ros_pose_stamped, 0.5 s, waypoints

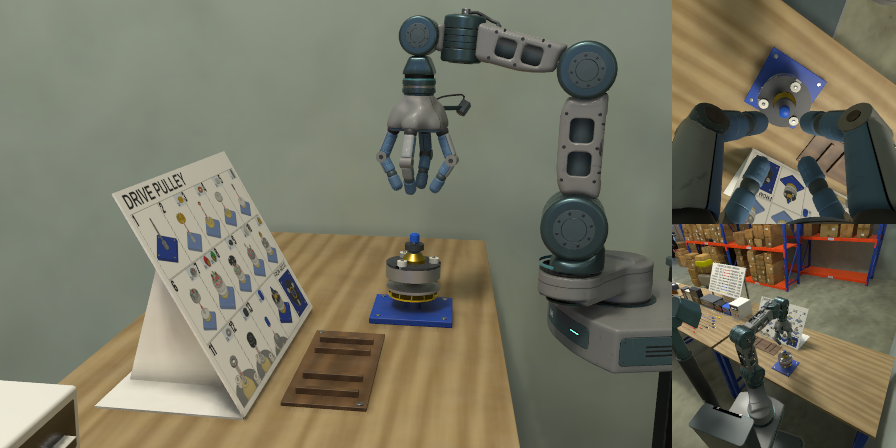R 454 -9 251, 0 0 -100, 48 88 0, 50, tips 0 -35 158, 35 0 158, 0 34 157, -35 0 158. Base. Camera 776 1394 473, -12 -97 -21, -99 12 1
pose: {position: {x: 0.4544, y: -0.0093, z: 0.2507}, orientation: {x: -0.246, y: -0.969, z: 0.001, w: 0.000}}
gripper: {position: 0.0499}
thumb: {thumb_x: 0.0000, thumb_y: -0.0346, thumb_z: 0.1575}
index: {index_x: 0.0348, index_y: 0.0000, index_z: 0.1576}
middle: {middle_x: 0.0000, middle_y: 0.0343, middle_z: 0.1571}
ring: {ring_x: -0.0349, ring_y: 0.0000, ring_z: 0.1579}
base: {forward: 0.0000, left: 0.0000, turn_left: 0.000}

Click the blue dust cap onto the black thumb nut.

finished: true
